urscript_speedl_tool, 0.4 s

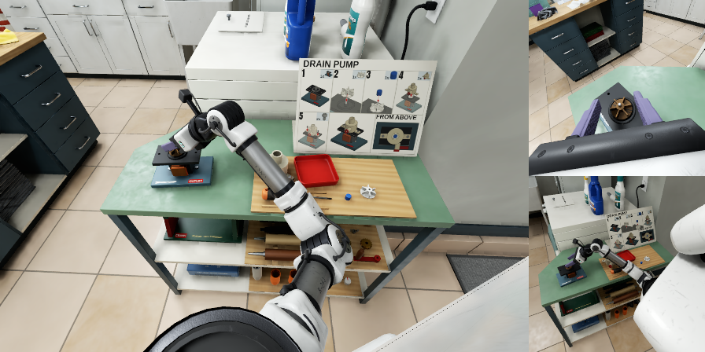R -251 447 537, -74 57 35, 44 1 90, 58. Base. Head -24 48. Camera 590, 0 74 67, 100 0 0

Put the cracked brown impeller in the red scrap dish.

speedl(in_tool([-0.036, 0.004, 0.041, -0.02, 0.03, 0.00]), a=5)
rq_move(120)
set_base([0.000, 0.000, 0.000])
set_head([0.00, 0.00])
